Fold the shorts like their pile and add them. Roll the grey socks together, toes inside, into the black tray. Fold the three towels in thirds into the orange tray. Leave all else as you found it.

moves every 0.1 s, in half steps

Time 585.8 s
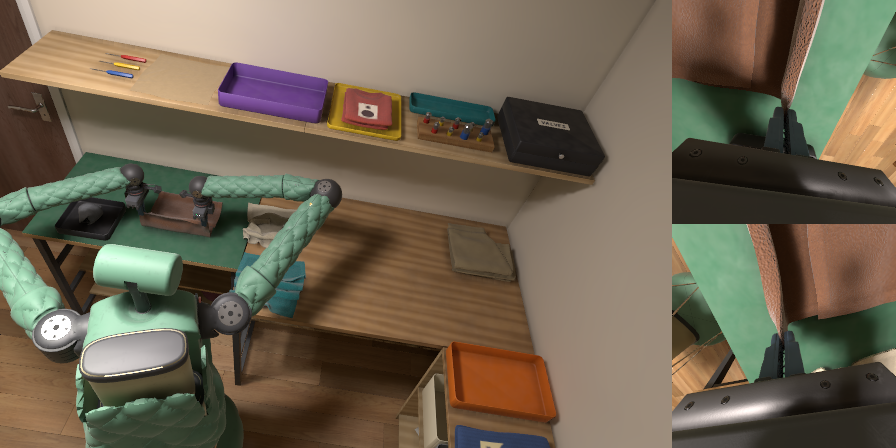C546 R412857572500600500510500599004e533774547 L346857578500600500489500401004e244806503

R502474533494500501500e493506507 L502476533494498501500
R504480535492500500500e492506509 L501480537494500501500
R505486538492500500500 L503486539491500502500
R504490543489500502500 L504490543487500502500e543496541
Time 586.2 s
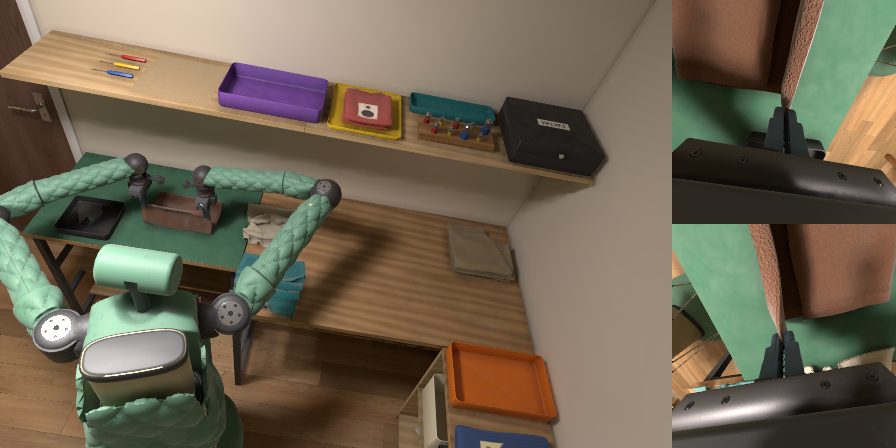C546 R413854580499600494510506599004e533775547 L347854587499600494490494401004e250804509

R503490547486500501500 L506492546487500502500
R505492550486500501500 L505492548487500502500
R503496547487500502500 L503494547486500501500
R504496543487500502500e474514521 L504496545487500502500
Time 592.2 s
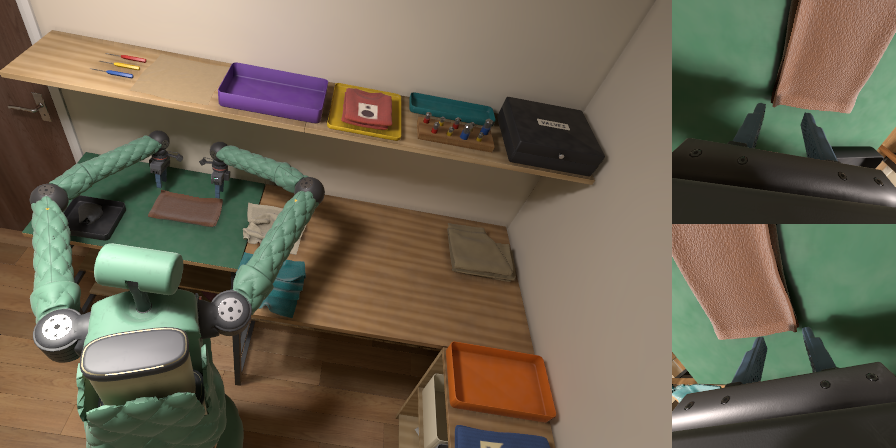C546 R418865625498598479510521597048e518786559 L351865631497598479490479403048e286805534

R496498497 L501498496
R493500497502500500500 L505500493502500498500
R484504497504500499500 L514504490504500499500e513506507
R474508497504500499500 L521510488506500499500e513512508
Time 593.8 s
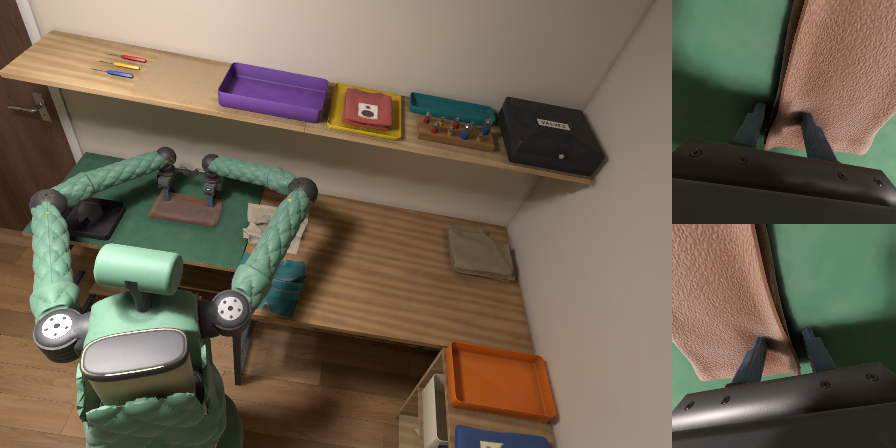C546 R409880625498599487510513599048e512790563 L359880628498599488490488401048e284811534

hold
R499504496500500500492 L498504498498500500492
R500504490496500499500 L500504492494500501500
R499504486490500500492 L499504486489500502500
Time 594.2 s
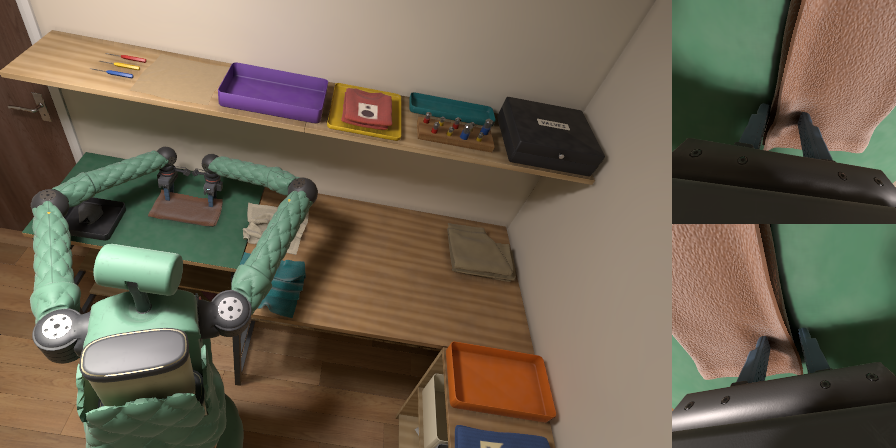C546 R409880623498599484509516598035e512791563 L359880627498599484490484402039e285812534

R497504483486500501492 L497504483486500501492
R497504483486502501492 L497504481486500501500
R499504486 L499504486492500500492
R500504490496500501492
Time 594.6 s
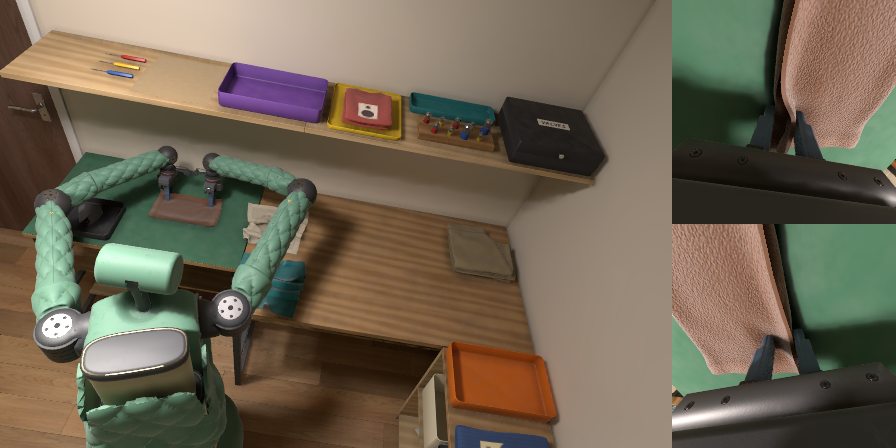C546 R409880622497597476510524597020e511792564 L359880625497597477490477403025e287813535

L498504491498500500492
R499504494500500500492
L499504494498500500492
R499506494498500500493
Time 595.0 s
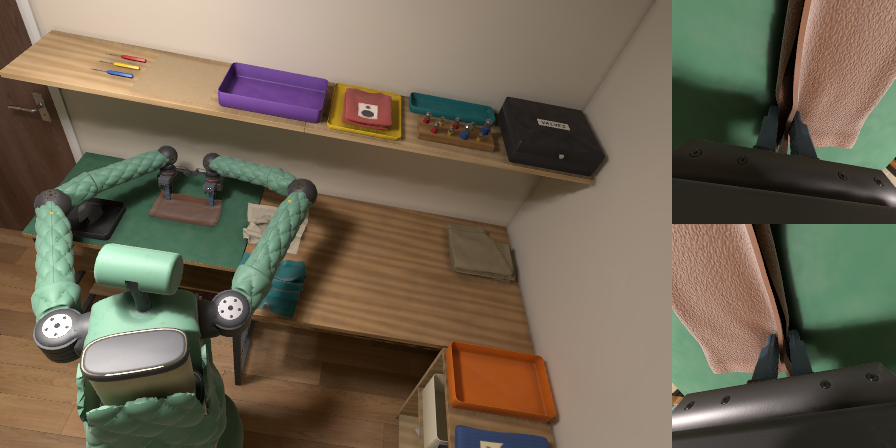C546 R409880622497597476510524597012e511793564 L359880625498597476490476403016e287813535

R499506494498500500500 L497506493498500500493
R497510493500500500496
hold
R498508491498500500496
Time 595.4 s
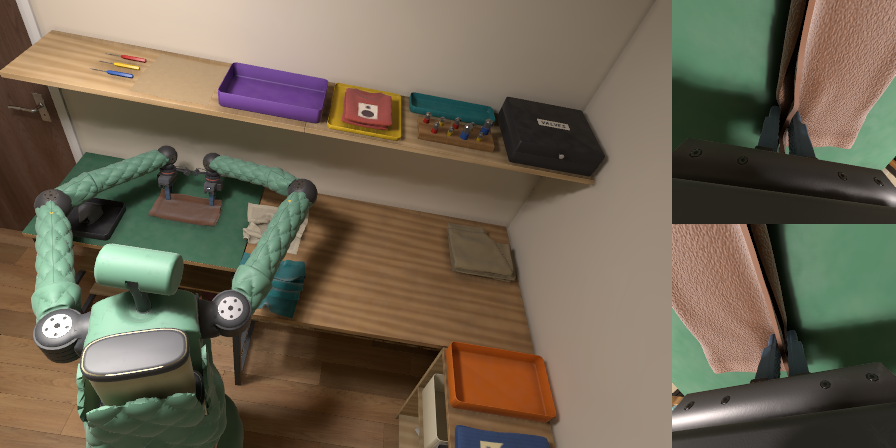C546 R409880622497597477510524597010e511793564 L359880625498597476490476403013e287813535

L497508495500500502495
hold
R499510494498500500497
R499510494498500500497
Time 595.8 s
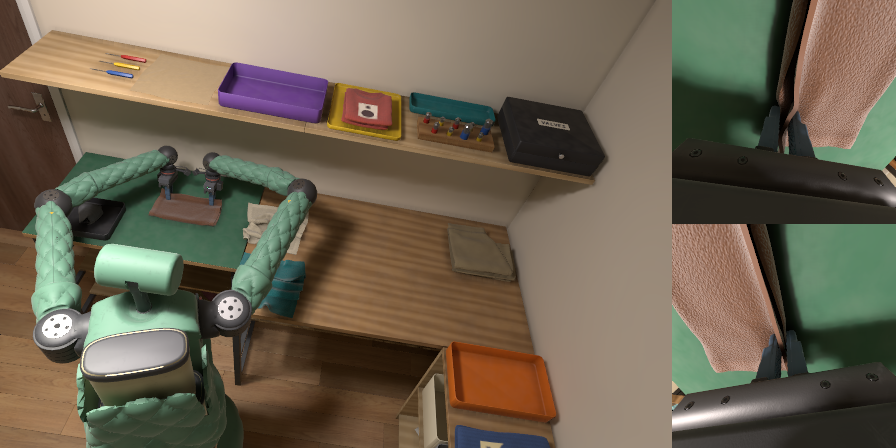C546 R409879622497597476510524597009e511793564 L359880625497597476490476403013e287813535

R497512493500500500497
R498510491 L497506493
R498506487 L496502491
R497502483500500500497 L494498487500500500500
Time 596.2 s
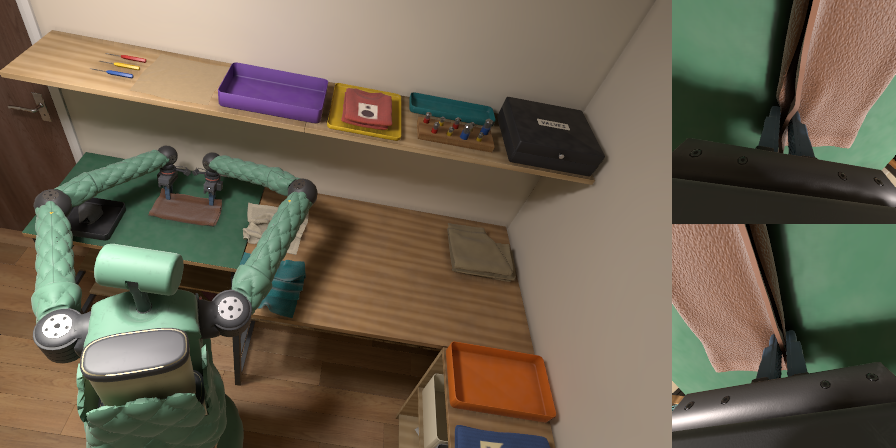C546 R409879621497597477510523597008e511792564 L359879625497597477490476403011e287813535

R497494475500500500497e496498501 L495490481502500500492e496498497
R496484469502500500497 L495480475502500500496e491490494
R496474465504500499500 L493470470504500501500
R497464463504500499500 L496462469504500499500
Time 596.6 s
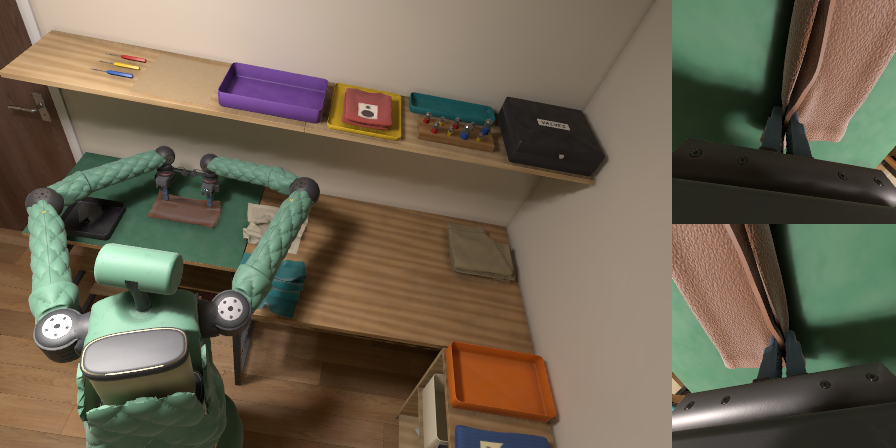C546 R408875615498598479510521597007e514789562 L358875620497598479490479403008e282809532

R497458463504500499500 L496458467504500499500
R497460463504500501500 L494460466504500499497
R496462465504500501500 L496462467504500499500
R496462467506500499500e501482494 L496462467506500499500
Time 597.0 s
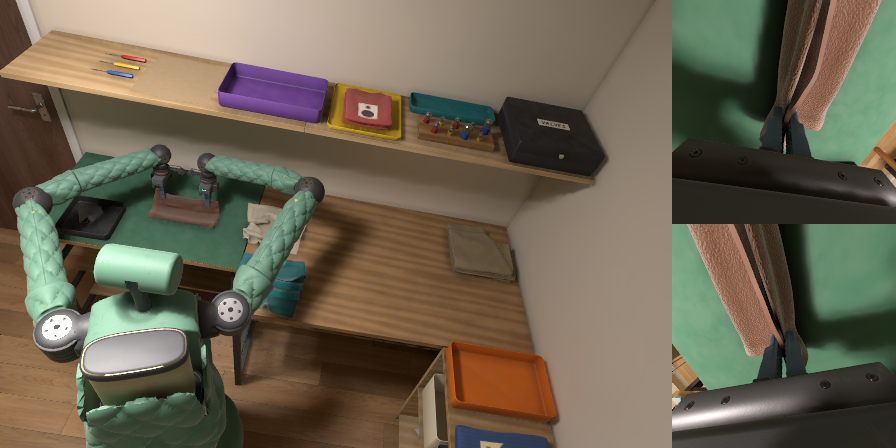C546 R408867608498598483510517598007e518785559 L358867613498599483490483402007e275805528

R494460464511500498500e501474492 L496460467510498500500e477480483
R495460462514498499500 L493460464514498499500
R493458460514498499500 L493458460514498499500
R493458460514498499500 L493458462514498499500
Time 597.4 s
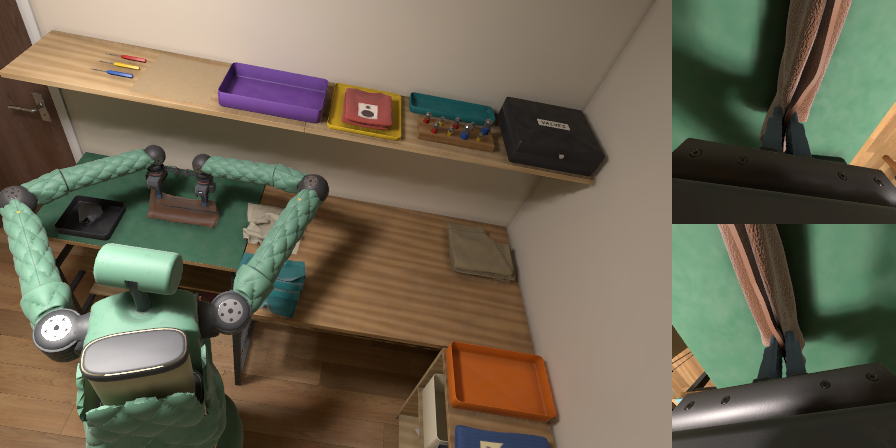C546 R407860601499600491509509599007e521778555 L357860606499600492491492401007e267799522

R493458464514498499500 L493460464514498499500
R494458468514498499500e496474491 L493460462514498499500
R493460470513498498497 L493460464514498499500
R493460474514496499500 L492460466514498499500e478482478
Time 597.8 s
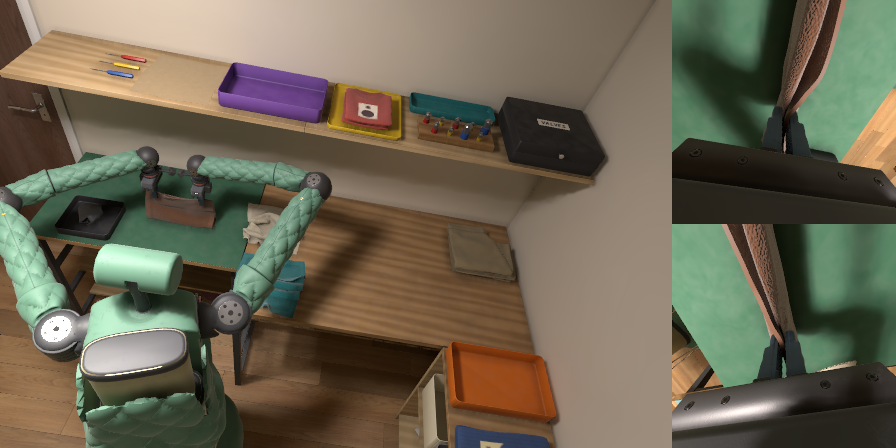C546 R405850593500600503507497600006e523771552 L355851598500600504493504400007e259795515

R493460482518494499500 L491460470516496501500
R494460489520494500500 L491460470520492502500
R492462490522492500500 L491462472522490500500
R487460492524490500500e495480493 L489460473522490500500
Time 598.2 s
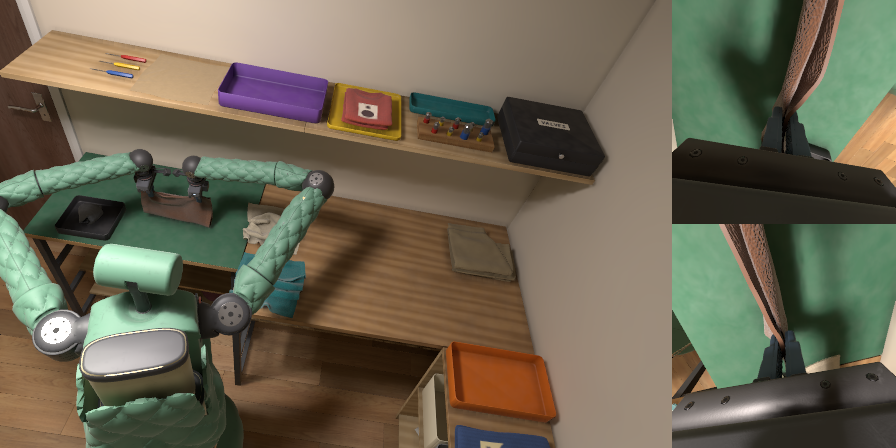C546 R404842591499598518502482598006e525767548 L354842592499598519499519402007e253790508

R485460491524490502500e495480493 L484462475522490502500
R485460491524488502500e495482493 L484460475524490502500
R485462493524490502500e493484495 L484460477524490502500
R483462495524490502500 L484464477522490502500
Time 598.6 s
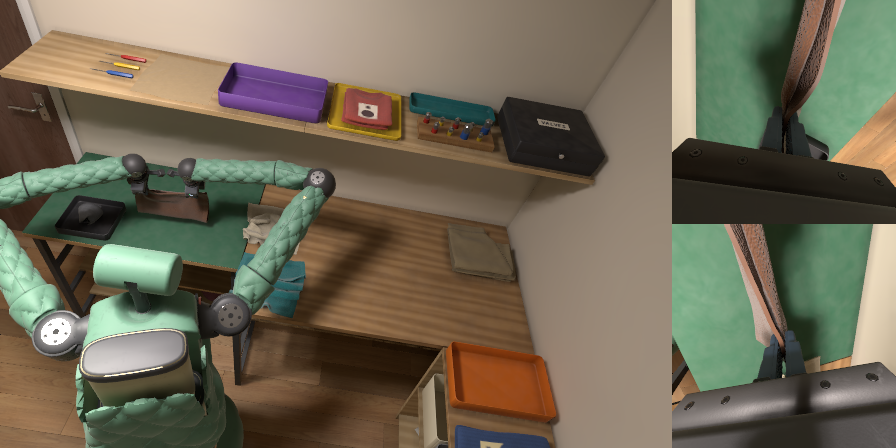C546 R401834590495594535495465593006e525761545 L351834587495594535505535407007e247785501

R480462496524490502500 L482462478522490502500
R478460498524490500500 L480462478524488502500
R476462498524490500500 L479462480524488502500e482488474
R476462498524488502500 L479462480524490502500e483486472
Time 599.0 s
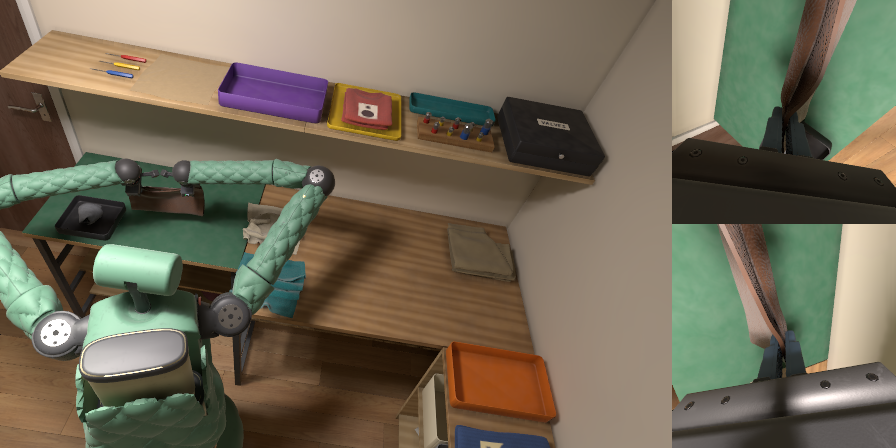C546 R396827590491586550488449585006e524757544 L346827583490586550512551415007e243781494

R476460500524488502500 L479462480524490502500
R475462501522490502500 L479462482524490502500
R477468502520492502500e483486503 L481466484520490502500
R484474501518494501500 L484474489516492501500
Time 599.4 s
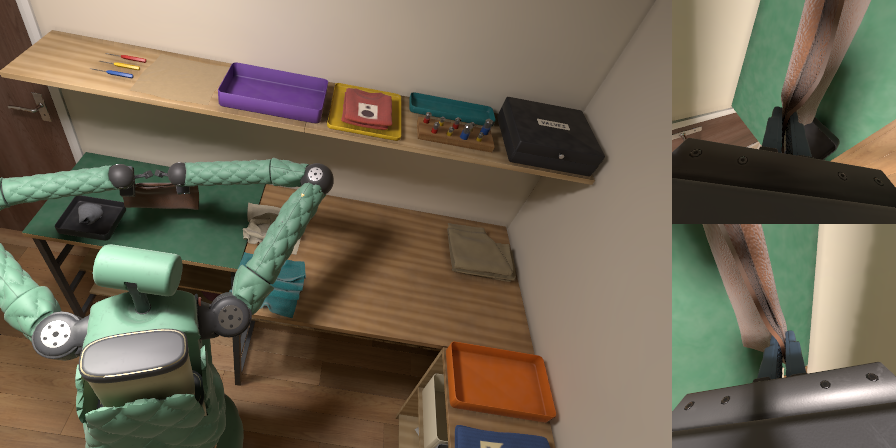C546 R391820591485577562484437576006e522754543 L342820579485577562517563425007e239778488

R488480500514494501500 L489482492512494502500
R494488501 L493488495508496501500
R498494500
R500496498502500500500
hold
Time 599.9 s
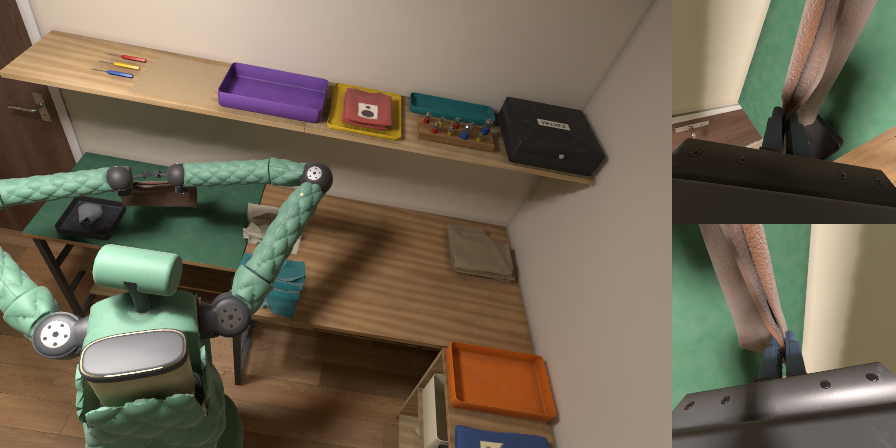C546 R389818591484575564482434573006e522753542 L341818579484574565518567428007e238778486

hold
hold
hold
R502498498 L502498498
hold
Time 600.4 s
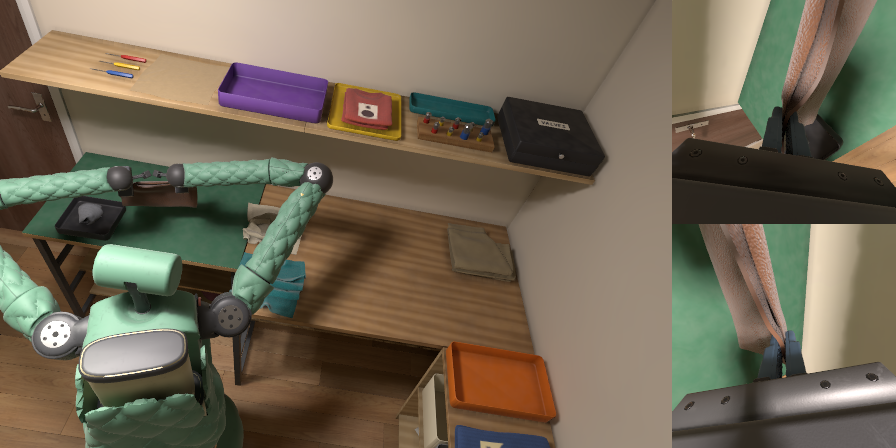C546 R390818591484575565482433572006e522753542 L341818579484574565518567428007e238778486

hold
hold
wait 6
B500498495
B500494487
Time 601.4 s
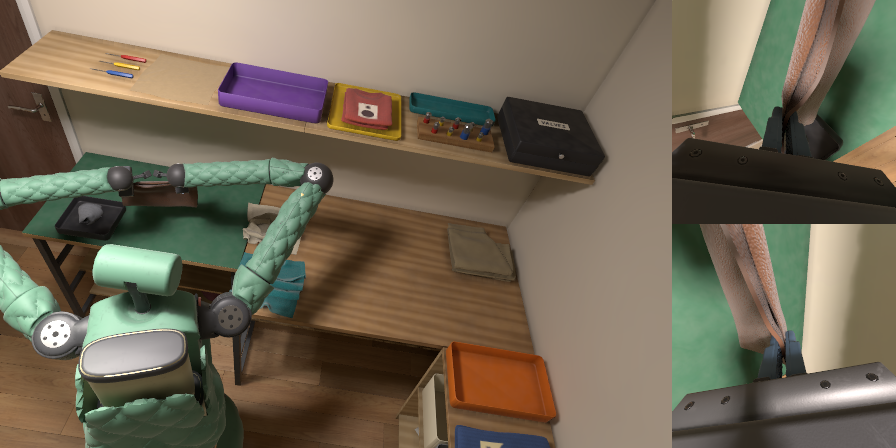C546 R391818591485575565483433572006e523753542 L342818579484574565518567428007e239778488

B500490477
B500486467
B499482457
B499477449
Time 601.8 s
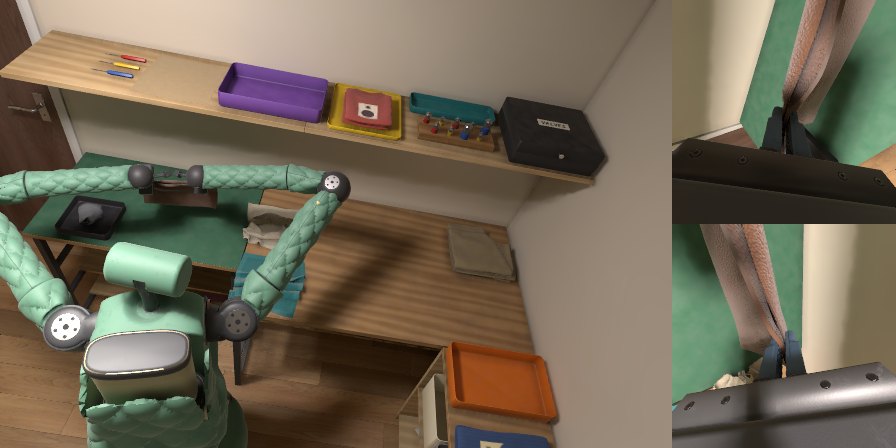C546 R414818593491575566489433574006e541753531 L364818586490574566511567426007e253778505

R503496496 B498474440
B498472435
B498470430
B498467424
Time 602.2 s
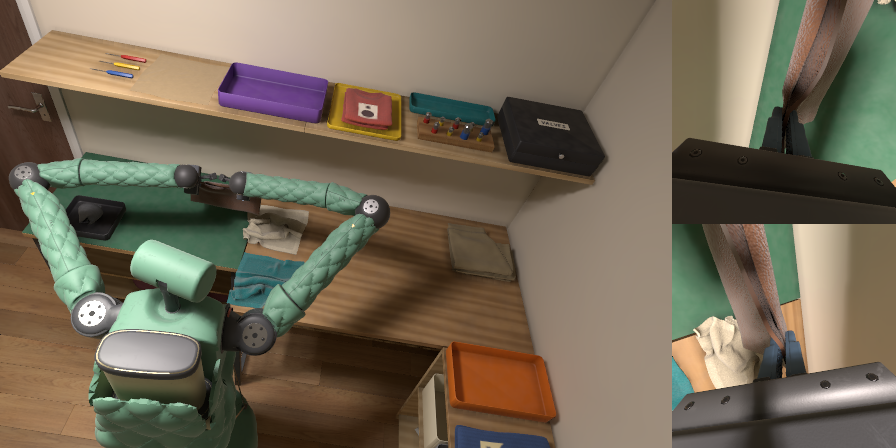C546 R462818589504574567504433574006e574753504 L412818592504574567496567426007e286778534

B497466422
B497465419
L503494496502502502500 B497466420
B497466420
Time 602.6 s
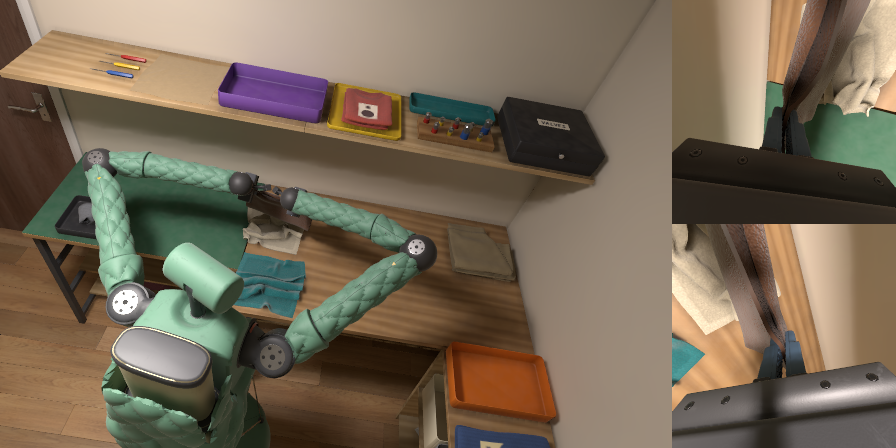C546 R511818576517574565519433572006e607753463 L463818589517574565481567428007e334778561

B498467425
L496498497500500500500 B498469430
B498472435
R496496499500502500500 B498475441
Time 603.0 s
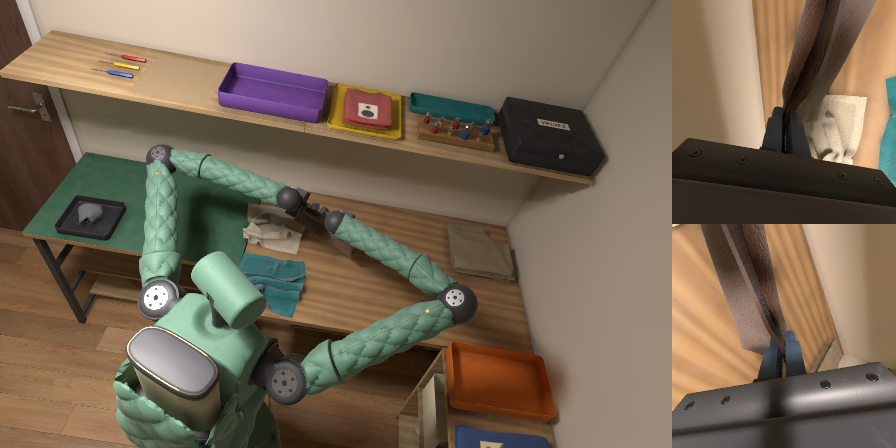C546 R560818549531574559535433566006e627753420 L516818573531574559465567435007e382778575

B499478449
B499481456
B499485467
B499490476
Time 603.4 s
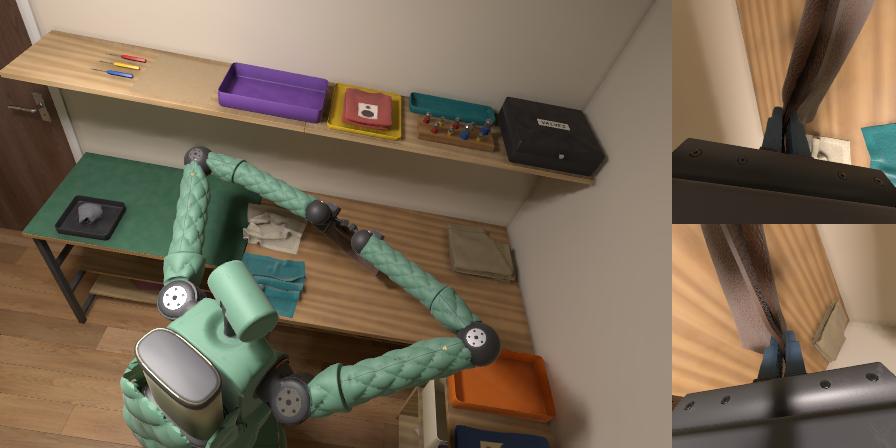C546 R588818527540574554544433560006e634753392 L547818557539574554456567440007e412778578

B500495486
hold
hold
hold
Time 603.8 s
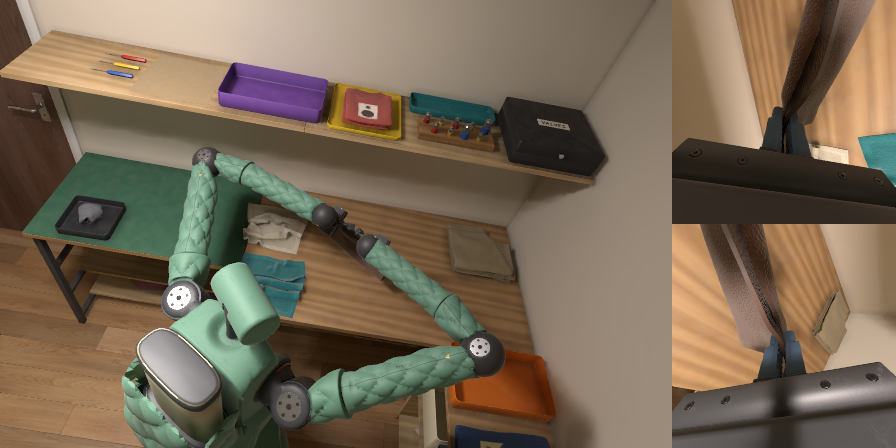C546 R593818522542574552546433558006e635753387 L554818553541574553454567442007e418778578

hold
hold
hold
hold
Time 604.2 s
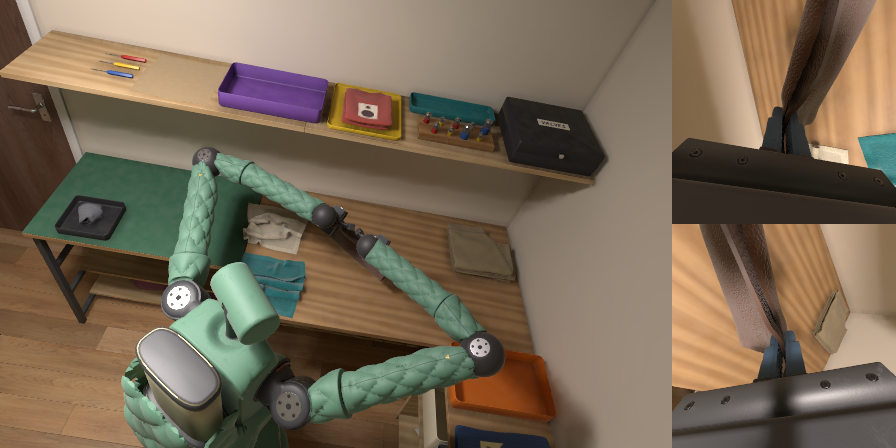C546 R593818521542574552546433558006e635753387 L554818553541574553454567442007e418778578

hold
B500500499
B500501493
B500502481
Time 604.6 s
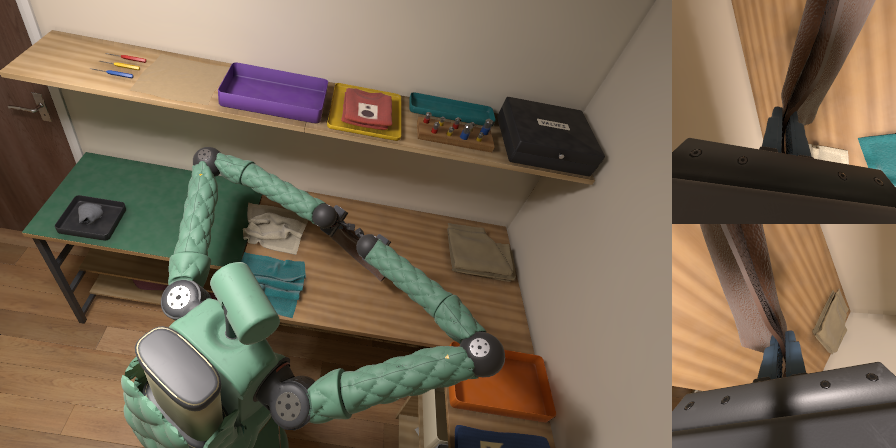C546 R594818520542574552547433558006e635753386 L555818552542574552453567442007e419778578

B500504466
B501506453
B501508442
B501509434
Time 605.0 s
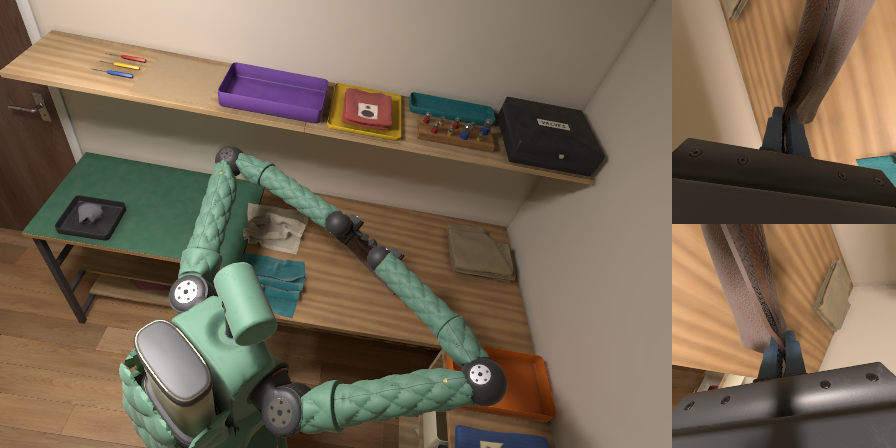C546 R608818503549574546554433551006e630753364 L573818540549574546446567449007e442778584

B501509430
B501509428
B501509431
B501509435
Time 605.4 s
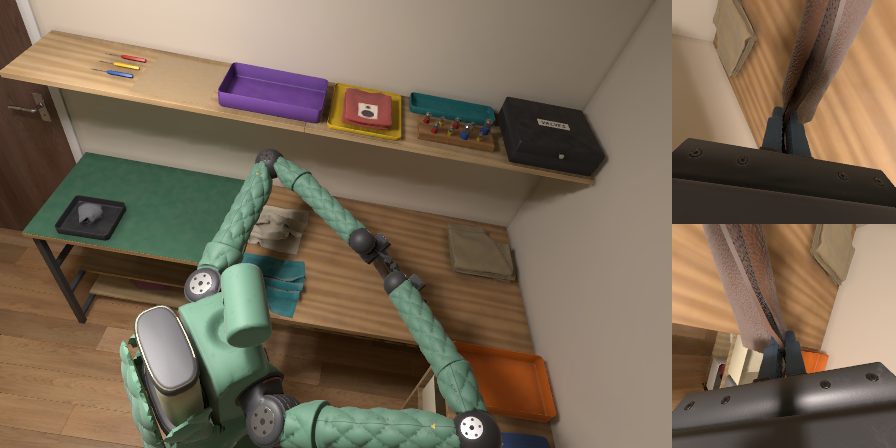C546 R624818472557574534564433538006e616753332 L598818515557574535436567462007e479778586

B500507444
B500506455
B500504469
B500502482
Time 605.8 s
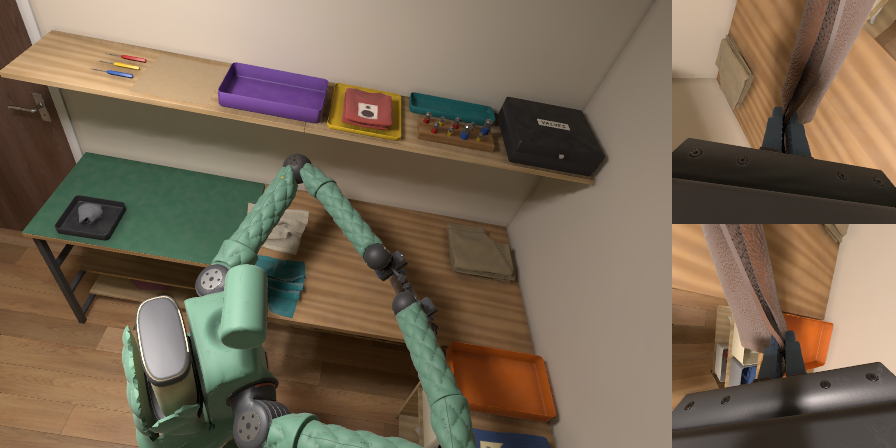C546 R631818450562574526568433529006e604753312 L611818497561574527432567471007e503778584

hold
hold
hold
hold
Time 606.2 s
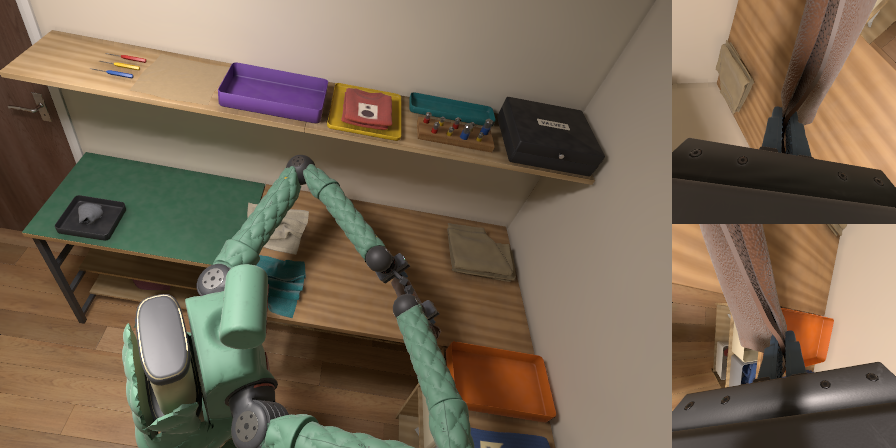C546 R631818449562574526569433529006e603753311 L612818495562574526431567472007e505778583

hold
hold
R505498497500498502500 L501498494500498502500
R511498494497496504500 L506498489497496504500
R525498488495494505500 L514498480495494505500
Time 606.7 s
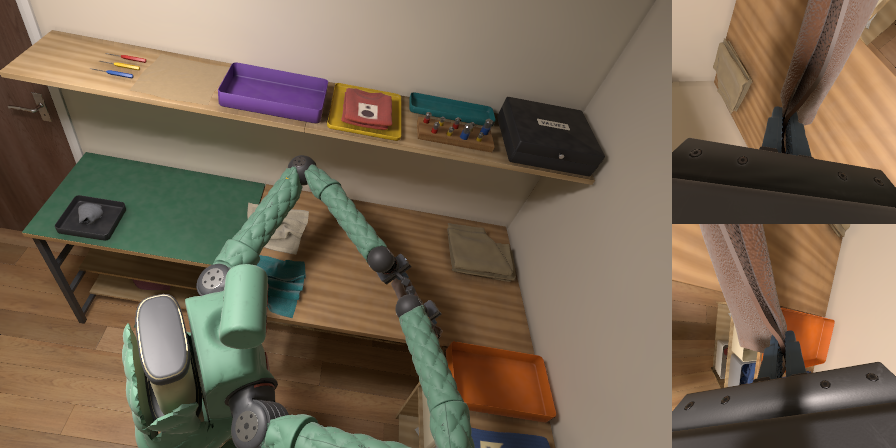C546 R633818448560576526569435532006e603754310 L613818494560576526431565469007e507777582

R537498485494490509500 L522498471494490509500
R546498480492486513500 L527498464492486513500
R553498477490484512500 L532498457489484514500
R555500476489484514500e508522489 L532498457489484514500
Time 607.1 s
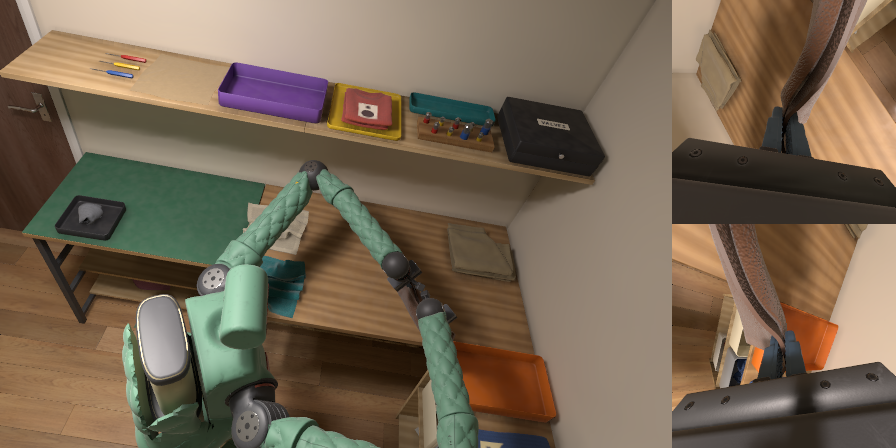C546 R644818444550582526570443543006e603758305 L620819486550583527429556457007e518776575

R555498478489484514500e509520496 L530498459490484512500
R553496479490484512500e512522502 L530498459488484512500
R553496479488484512500e515522507 L530498459487484514500e558502454
R553498477487484514500e516522511 L530498461487482514500e556502453
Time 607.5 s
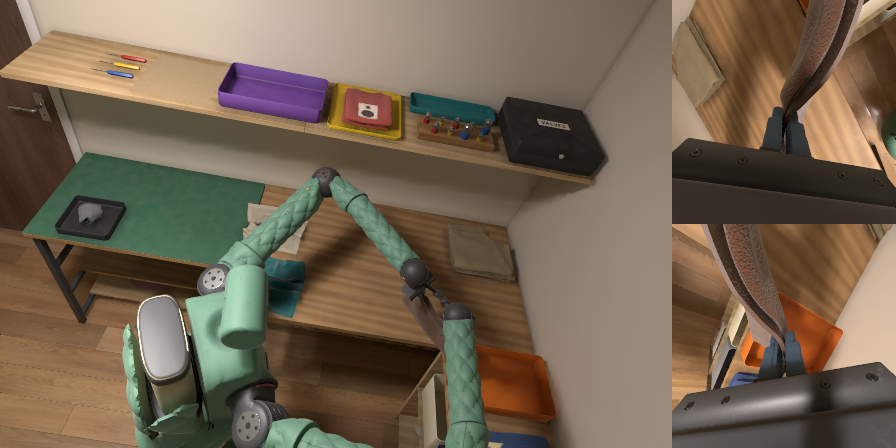C546 R656819439538589524570455556006e604762303 L627819477538589525430545444007e529774566

R553498477487482514500e517520515 L532498461488482512500e556506453
R553498479489482514500e519520520 L532498459488484512500
R553496479490484512500 L530496459489484514500
R553496477488484512500 L530496459489482514500
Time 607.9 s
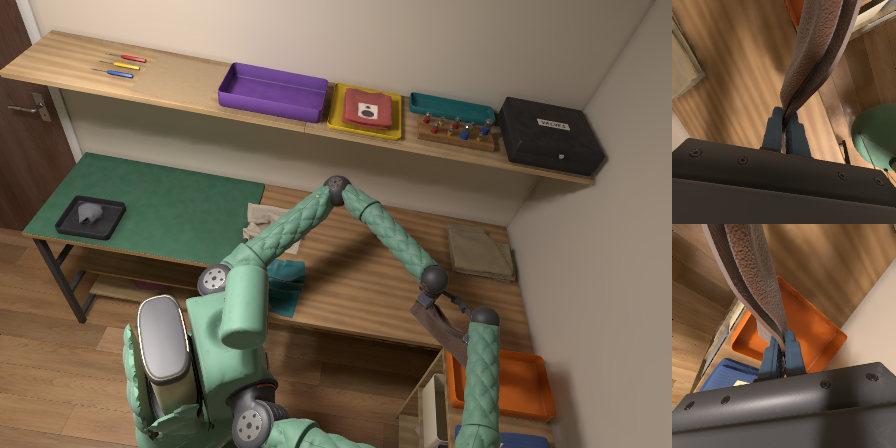C546 R667819435527594522566466567006e607765305 L634819469527594522434534433007e540774555

R551496477488484512500 L530496459488482512500
R553496479487484514500 L530496459488484512500
R553496479487484514500e522514543 L530498461488484512500e546516450
R546496480490484512500e521512543 L525498464490484512500e541512453
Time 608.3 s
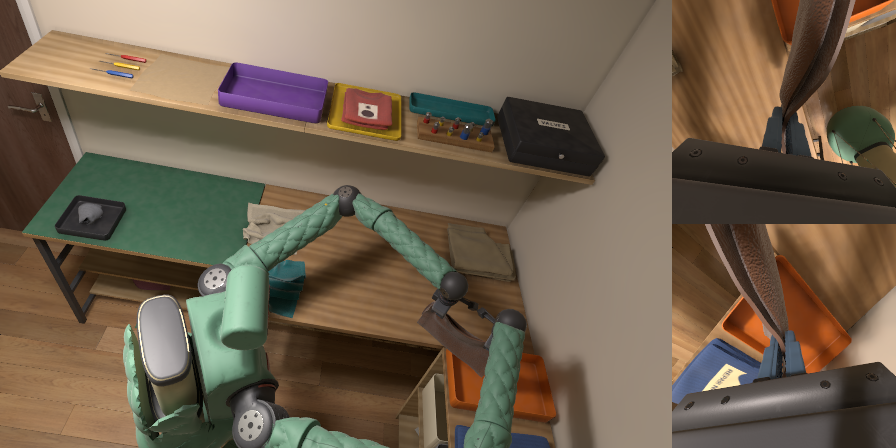C546 R681819429513598515559480578006e610768310 L642819459513598515441520422007e549776546

R538496483490486508500e519512538 L520496469490486510500
R525494488493492505500 L514494478493492507500
R515496495495494503500 L508496487495496503500
R505496497 L501496494498498502500
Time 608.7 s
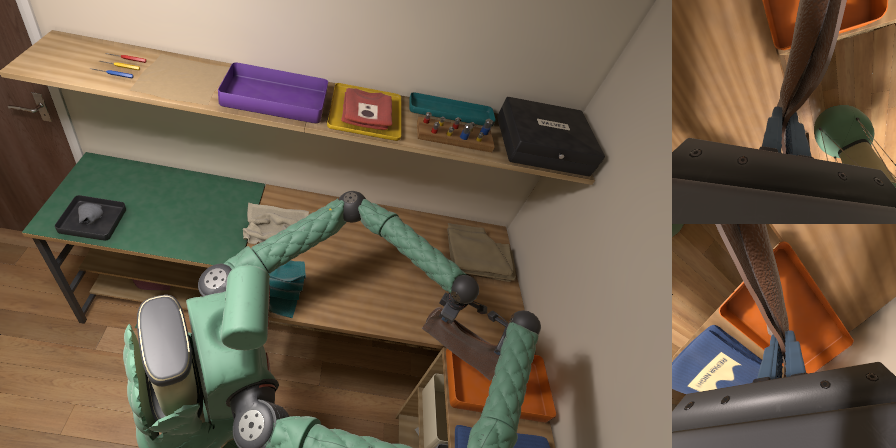C546 R687819427508599512555486582006e612768314 L645819455508599512444514418007e554777540

hold
hold
hold
L498498502
hold
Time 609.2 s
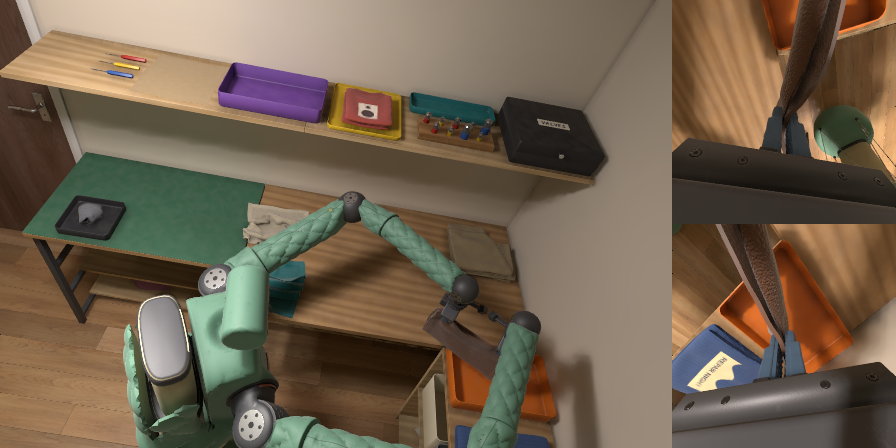C546 R687819427508599512555485582006e612769314 L645819454508599512445514418007e554777539

hold
R498496502
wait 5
R502496498498498502500 L501498496498496500500
R507498495498496500500 L506498491
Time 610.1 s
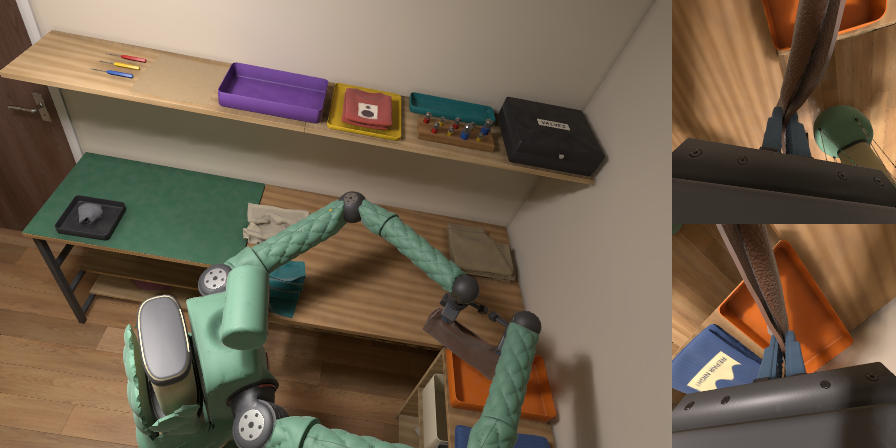C546 R687819426508599511555486583006e612769314 L646819454508599511445514417007e554777539

R518500491496494497500 L514500482496492499500
R527502487495490495500 L520502471496490497500
R534502484493488495500 L525504464494488497500
R536504482493486495500e513510527 L530504461494486497500
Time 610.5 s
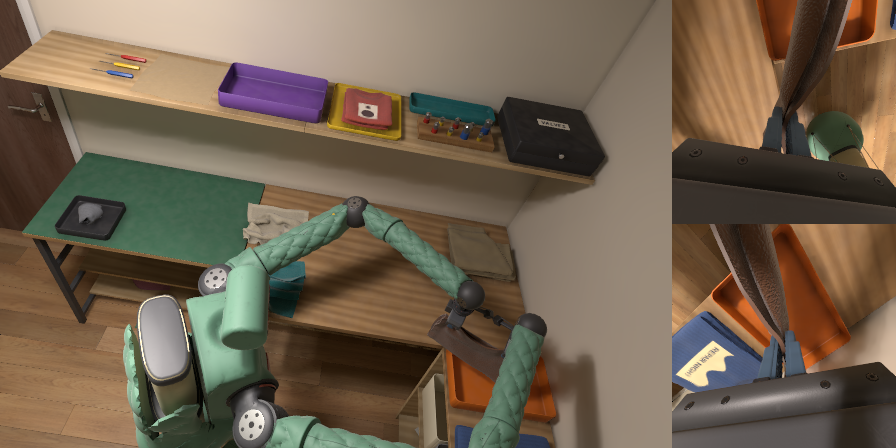C546 R693820424510599509549487586006e613770316 L650820448508599509451512414007e558779534

R538504483493486495500e513510527 L532504459494486497500
R538502483493486493500e515514527 L530502459493486495500
R540502483493486493500e515518527 L530502459493486495500
R540504483493486493500e515516529 L530504459494486497500
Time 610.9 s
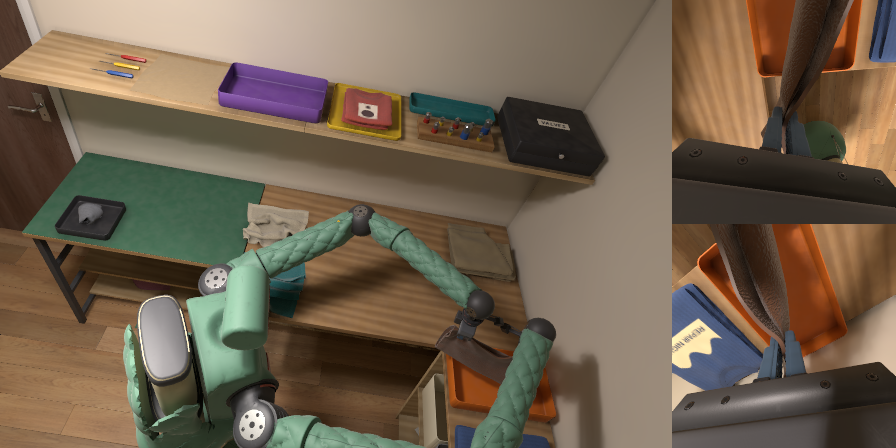C546 R703822420514599505539490591006e614771318 L658822439510599506461510409007e563780525

R540504481493486495500 L532506459494486497500
R540502481493486495500 L532504459493484495500e528516448
R540502483493486493500 L532504459493484495500e526514448
R540502483493486493500 L530502459495486495500
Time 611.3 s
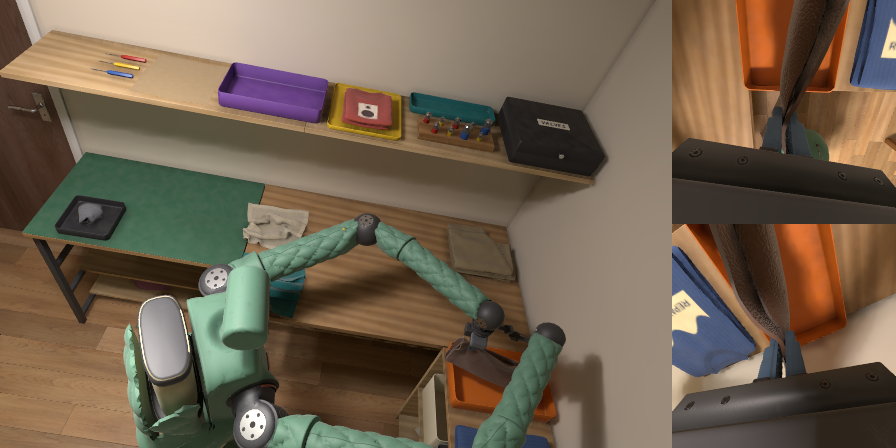C546 R712823415517598502529493595006e616772321 L666823430512599503471506405007e568781516

R540504481493486493500 L530504457495486495500
R540504481491486492500 L532504457493486497500
R540504481491486492500 L534504460493484497500
R540502483493486493500 L532504461495486495500
